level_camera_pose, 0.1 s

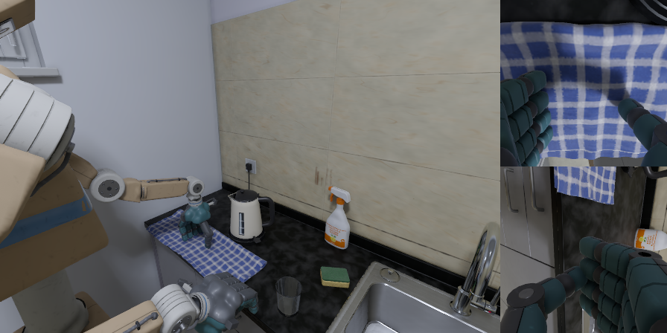R -48 596 514, 44 65 62, 45 -76 47, 0, tips 0 -8 177, 43 5 182, 14 5 182, -14 5 182, -43 5 182. L -255 684 941, 0 100 1, 73 1 -69, 94, tips 0 61 180, 43 -58 184, 14 -58 184, -14 -58 184, -43 -58 184. Camera 1515, -1 34 94, 100 3 0
R488649379544565562545424547000t500500500i500500500m500500500r500500500l500500500 L436671485500600501573501431094t500500500i500500500m500500500r500500500l500500500

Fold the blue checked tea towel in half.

R488649378544565562545424547000t500507497i500496499m500498499r500498499l500496499 L436673485500600501573501431094
